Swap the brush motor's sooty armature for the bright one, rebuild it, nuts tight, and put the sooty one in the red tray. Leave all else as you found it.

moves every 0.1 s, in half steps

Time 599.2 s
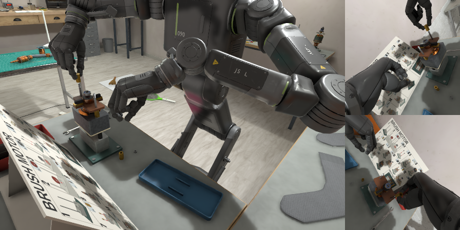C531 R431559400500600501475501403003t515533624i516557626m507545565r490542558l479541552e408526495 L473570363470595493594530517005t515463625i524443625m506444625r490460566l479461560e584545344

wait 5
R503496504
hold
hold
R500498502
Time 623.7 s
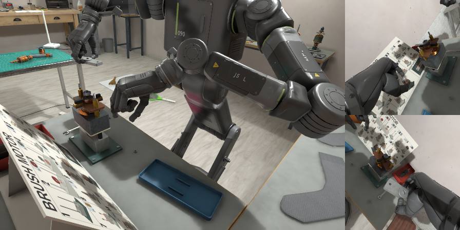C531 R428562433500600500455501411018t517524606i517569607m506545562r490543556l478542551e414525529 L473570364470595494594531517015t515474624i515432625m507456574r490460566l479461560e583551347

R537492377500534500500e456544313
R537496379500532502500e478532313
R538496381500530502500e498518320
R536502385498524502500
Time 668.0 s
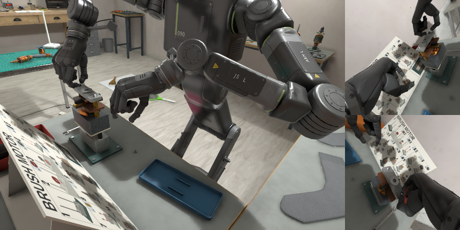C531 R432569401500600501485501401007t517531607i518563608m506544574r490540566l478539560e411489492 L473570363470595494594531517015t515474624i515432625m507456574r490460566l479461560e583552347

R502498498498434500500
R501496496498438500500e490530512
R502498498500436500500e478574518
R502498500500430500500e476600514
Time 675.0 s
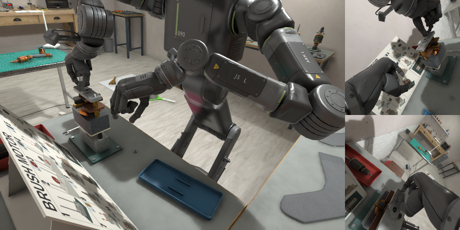C531 R432569401500600500419500559004t518532606i519557609m507545563r490542556l478542551e424492452 L473571363470595494594531517015t515474624i515432625m507456574r490460566l479461560e583552347

R496496503500388500500t500497500i499506499m500499505r500498503l500500503
R496498503500388500500t500500501m500498507r500499506l501498505e471476569
R496498501498386500500m500499508l501498506
R498498500500386500500t500501500m500500506r500500503l500499503e466490590
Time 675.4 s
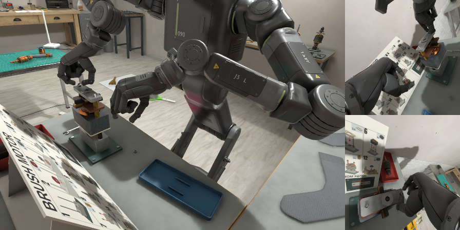C531 R432569401500600500401500486008t517531607i518563608m507543570r490540561l479540556e418487465 L473571363470595494594531517015t515474624i515432625m507456574r490460566l479461560e583552347

R498498500500388500500r500500502l500500502
R498498500500388500500r500500502l500500502e470502602
R500498500498390500500m500500501
R500496500498398500500r500500502
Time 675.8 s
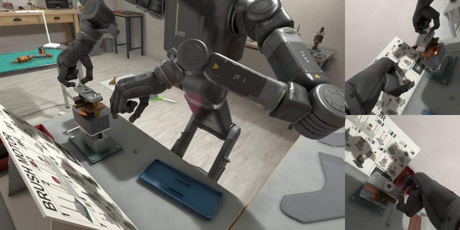C531 R431569401500600501437501422008t517531606i518563608m507544573r490541564l479540558e413487483 L473570363470595494594531517015t515474624i515432625m507456574r490460566l479461560e583551347

R500498500500404498500r500500502l500499501e495492559
R500498500500416498500
R500498498500428498500e508474515
R500498498498438500500e500500510
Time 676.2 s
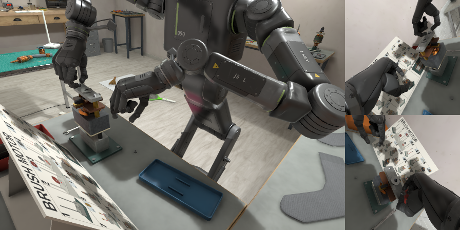C531 R432569401500600501491501400008t517531606i518563608m507544574r490540566l478539559e412485492 L473571363470595494594531517015t515474624i515432625m507456574r490460566l479461560e583551347

R499496496498442500500e488534514
R502498498498440500500e475574522
R502498502500436500500e473598521
R502498502500432500500e477602510
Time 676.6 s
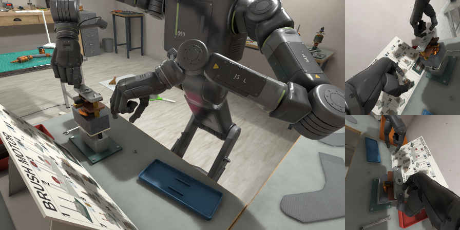C531 R432569400500600500531500405008t517531606i518563608m507544574r490540566l478539559e409496495 L473571363470595494594531517015t515474624i515432625m507456574r490460566l479461560e583552347

R502498502500424500500e484600490
R504500501500408500500
R504500501500394500500
R506496499498388500500
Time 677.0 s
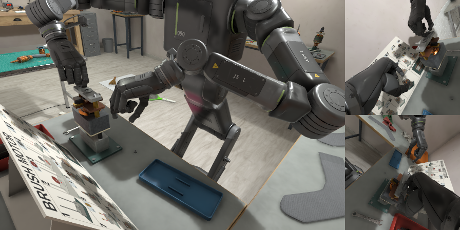C531 R432569400500600501578501437008t517531606i518563608m507544574r490540566l478539559e407512488 L473571363470595494594531517015t515474624i515432625m507456574r490460566l479461560e583551347

R506496501498386500500
R507498503500386500500
R505500503500402500500e525502413
R502502502500440502500
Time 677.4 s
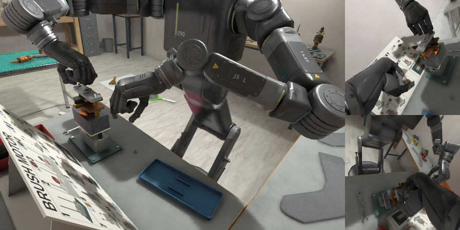C531 R433569400501600499600499506008t517531606i518563608m507544574r490540566l478539559e411516471 L473571363470595494594531517015t515474624i515432625m507456574r490460566l479461560e583552347

R500504502
hold
hold
hold
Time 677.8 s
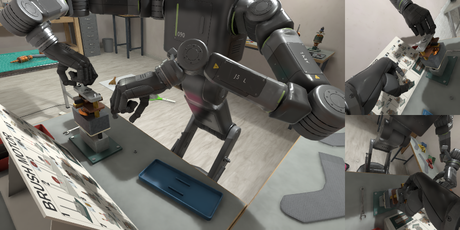C531 R433570400500600500599500516008t517531606i518563608m507544574r490540566l478539559e412516468 L473570363470595494594531517015t515474624i515432625m507456574r490460566l479461560e583552347

hold
Rt500502500i500498500
Rt500505500i501495500
hold
Ri501495500
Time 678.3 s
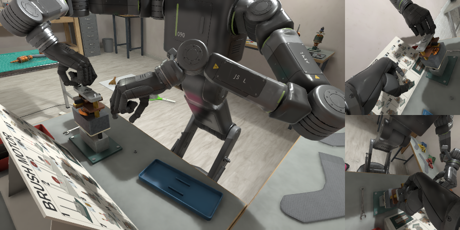C531 R433570400500600500599500516003t517534607i518559608m507544574r490540566l478539559e412516468 L473571363470595494594531517015t515474624i515432625m507456574r490460566l479461560e583552347

Rt500497500i500495500
Ri500495500
Ri500495500
Rt500501499i500499499
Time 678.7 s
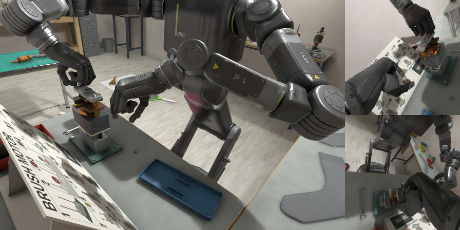C531 R433570400500600500599500516003t517531606i519555608m507544574r490540566l478539559e412516468 L473571363470595494594531517015t515474624i515432625m507456574r490460566l479461560e583552347

Rt501505498i501497497m500500499r500500499l501500499
Rm500500497r500500497l501500498
Rt501504499i501496498l501500497
Rt500504499i501495498m500500497r500500497
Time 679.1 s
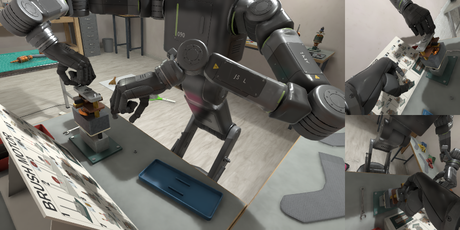C531 R433570400500600500599500516000t518534606i519555608m507544572r491540564l479539558e412516468 L473571363470595494594531517015t515474624i515432625m507456574r490460566l479461560e583552347

Rt500504498i501494497m500500497l500500498
R501500504t500506497i501493496m500500497r499501498l500501498
Ri501492496r499501498
hold
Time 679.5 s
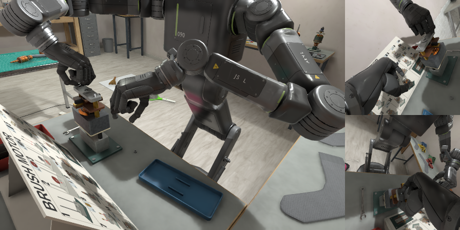C531 R433569400500600500599500516000t517534606i519555608m507544568r490541561l479540555e412516468 L473571363470595494594531517015t515474624i515432625m507456574r490460566l479461560e583552347

R501500504500502500500t501508496i502491495m500500498r500501498l500501498
R500500502500534500500
R498500502500574500500t501509496i502490494m500501498r500501498
R496500503500604500500e476496593
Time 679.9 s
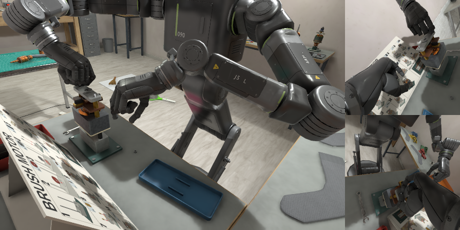C531 R433569399499600500599501485000t518534606i523554608m507544566r490542559l478541553e410516473 L473571363470595494594531517015t515474624i515432625m507456574r490460566l479461560e583552347

R497500505500614500500t501511494i500489493m500501498r500501498l500500499
R497500505498612498500e485478598
R497500505498610498500
R496500503498602498500t503512494i503488493m500500498r500500499l500501499e498456565
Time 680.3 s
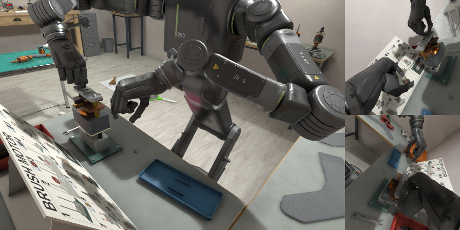C531 R432569400499600501563501422000t517534606i519555608m507545564r490543557l478541552e407512491 L473571363470595494594531517015t515474624i515432625m507456574r490460566l479461560e583552347

R496500503500588498500
R498500502498580500500
R499502504498576500500
R501502506500574500500e501486508
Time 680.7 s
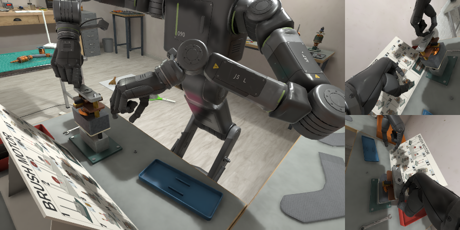C531 R432569400499600500515500401000t518534607i519555608m507545563r490543557l478542552e408504497 L473571363470595494594531517015t515474624i515432625m507456574r490460566l479461560e583552347

R501502506500574500500
R501502506500580500500
R501502506500590500500
R501502506500598500500
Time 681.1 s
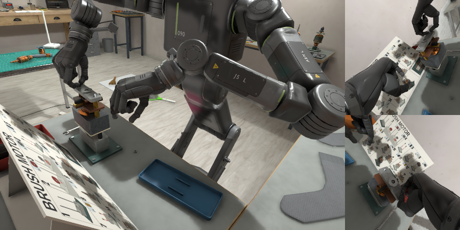C531 R431569400500600501461501408000t518534607i519555608m507545563r490543557l478542552e408504494 L473571363470595494594531517015t515474624i515432625m507456574r490460566l479461560e583551347

R501502506500606500500e506500424
R503502508500612500500
R503500508500614500500
R505500505500614500500e526506395
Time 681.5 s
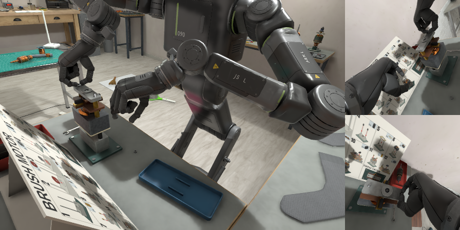C531 R431569401501600500409501458000t518534607i519555608m507545563r490543557l478542552e410504478 L473571363470595494594531517015t515474624i515432625m507456574r490460566l479461560e583552347

R505502505500614500500e532502398
R507502505500614502500e543472400
R507502505502614502500e554444406
R507502505502616500500e561434413
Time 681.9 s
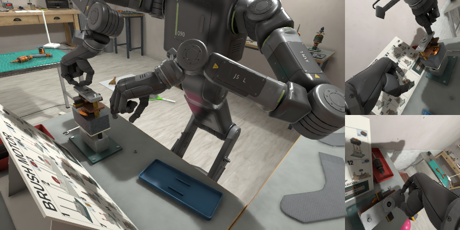C531 R431569401500600500405500532000t517534607i519555608m507545563r490543557l478542552e417499460 L473571363470595494594531517015t515474624i515432625m507456574r490460566l479461560e583552347

R507502505502616500500e559444428
R509500503500600500500
R507500503500560500500e524492470
hold
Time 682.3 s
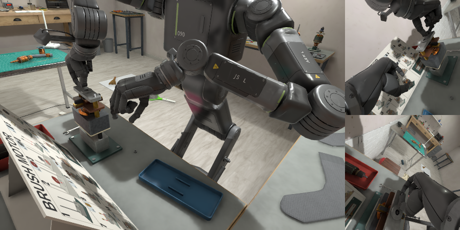C531 R432569401500600500436500577001t516534607i519555608m507545563r490543557l478542552e425493450 L473571363470595494594531517015t515474624i515432625m507456574r490460566l479461560e583552347

hold
hold
R507498503t503511494i502490494r500501499l500500499
R507496503t502505498i501495498r500500499
Rt500499500i500501500r500499500l500500501
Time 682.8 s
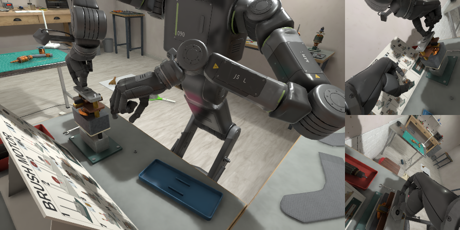C531 R432569401500600500436500577001t516534607i519555609m507545563r490543556l478542551e426492449 L473571363470595494594531517015t515474624i515432625m507456574r490460566l479461560e583551347

R507496503500494500500r500500501l500500501
R502496502500462500500t499497500i500502500
R498496500500424500500t500496500i500503500
R496498503500400500500t500495500i499505499m500500501
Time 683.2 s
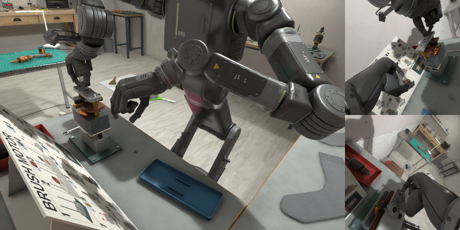C531 R432569401500600500420500560004t516532607i519557609m507545563r490543557l477542552e425490452 L473571363470595494594531517015t515474624i515432625m507456574r490460566l479461560e584551347

R496498503500394500500t501497500i499506499m500499505r500498504l500500501e478474552
R496498503500396500500t501500500m500498507r500499504l501497503
R496496501500396500500m500498508r500500504l501499503
R498498500500396500500m499500506r500500504l501498505e468488580
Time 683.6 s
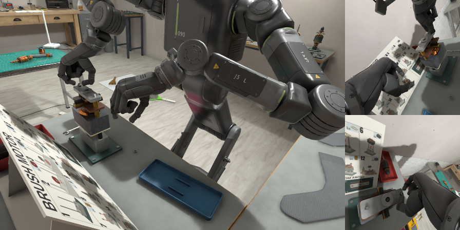C531 R432569401500600501400500493008t517530607i518563608m507543570r490542561l478540554e419486463 L473571363470595494594531517015t515474624i515432625m507456574r490460566l479461560e583552347

R498498500500394500500m499501504
R498498502500394500500m500500502l501499504e470500594
R498498502498396500500m500500502r500500502l500500502
R500498500498396498500e472530593
